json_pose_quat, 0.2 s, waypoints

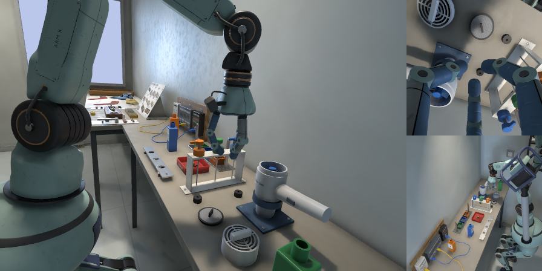R 332 -211 188, 1 -1 -100, 9 100 -1, 22, tips 0 -19 147, 17 9 146, -16 10 147. Base. Camera 61 -588 351, 44 85 -28, 89 -44 8
{"arm": {"position": [0.332, -0.211, 0.188], "rotation": [0.004, 0.045, 0.999, -0.004], "gripper": 0.022, "thumb": [0.000, -0.019, 0.147], "index": [0.017, 0.009, 0.146], "middle": [-0.016, 0.010, 0.147]}, "base": [0.000, 0.000, 0.000]}

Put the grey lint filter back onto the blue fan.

{"arm": {"position": [0.307, -0.204, 0.146], "rotation": [-0.001, -0.010, 1.000, -0.003], "thumb": [0.000, -0.019, 0.146], "index": [0.016, 0.009, 0.146], "middle": [-0.016, 0.009, 0.146]}}
